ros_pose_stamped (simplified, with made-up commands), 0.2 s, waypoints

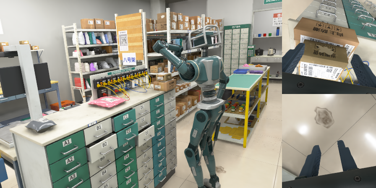R 93 -379 584, -1 -1 -100, 44 90 -1, 34. L 313 71 1237, 29 5 -96, -17 99 0, 90. Base. Camera -894 1686 1515, 70 -67 -24, -70 -71 -6
right_pose: {position: {x: 0.0926, y: -0.3787, z: 0.5836}, orientation: {x: -0.228, y: -0.974, z: 0.004, w: 0.003}}
right_gripper: {position: 0.0336}
left_pose: {position: {x: 0.3128, y: 0.0711, z: 1.2368}, orientation: {x: -0.082, y: 0.986, z: 0.015, w: 0.146}}
left_gripper: {position: 0.0904}
base: {forward: 0.0000, left: 0.0000, turn_left: 0.000}

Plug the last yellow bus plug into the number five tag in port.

left_pose: {position: {x: 0.3134, y: 0.0710, z: 1.2374}, orientation: {x: -0.082, y: 0.986, z: 0.015, w: 0.146}}
